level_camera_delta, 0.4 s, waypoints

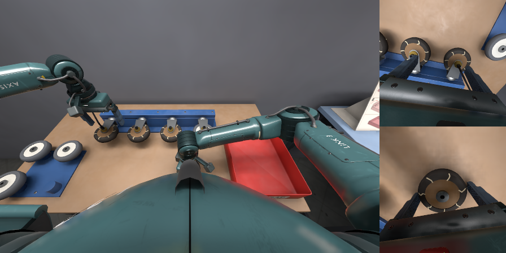R -6 532 208, 0 100 0, -34 0 -94, 110. L -327 367 332, 1 100 1, -100 1 -1, 110. Base. Head 0 50. Camera 548, 0 77 64, 100 0 0

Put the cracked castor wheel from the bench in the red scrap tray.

R500499500500500500476 L500500500500500500500 B500499500 E501500
